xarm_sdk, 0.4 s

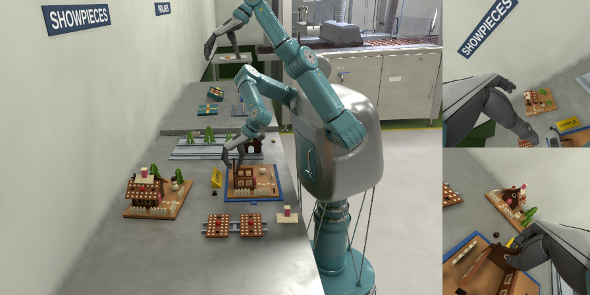R 488 75 107, 1 -1 -100, 97 -25 1, 15, tips 15 32 124, 21 62 125, 4 62 125. L 496 9 525, 6 0 -100, -100 0 -6, 96, tips 15 12 123, 21 -106 124, 4 -106 125. Base. Camera 747 1290 711, -16 -91 -39, -98 20 -6
right.set_servo_cartesian([488.3, 75.3, 106.9, 179.2, 0.2, 75.7])
right.set_gripper_position(136)
right.move_thumb(14.9, 31.8, 124.4)
right.move_index(21.4, 62.1, 125.3)
right.move_middle(3.6, 62.2, 125.0)
left.set_servo_cartesian([496.0, 9.4, 524.6, -176.5, 0.1, -90.0])
left.set_gripper_position(850)
left.move_thumb(15.2, 12.0, 123.1)
left.move_index(21.2, -105.7, 124.2)
left.move_middle(4.1, -106.2, 125.3)
base.move(0.0, 0.0, 0.0)

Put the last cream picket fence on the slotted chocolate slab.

right.set_servo_cartesian([487.8, 75.3, 117.2, 179.2, 0.1, 75.7])
right.set_gripper_position(140)
right.move_thumb(14.4, 31.3, 124.4)
right.move_index(21.4, 62.3, 125.3)
right.move_middle(3.6, 61.7, 125.1)
base.move(-0.1, -0.2, 0.0)
